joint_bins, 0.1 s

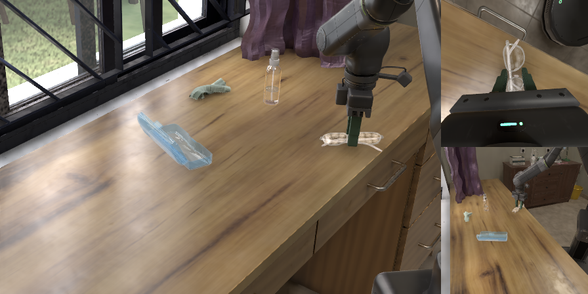R joints 84 54 75 0 51 111, 53 -574 24, 0 0 -100, 26 97 0, 31. Torso joints 387. Camera 588 720 768, -17 -85 -50, -99 17 4

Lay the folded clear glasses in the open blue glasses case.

128 128 128 128 128 128 72 128
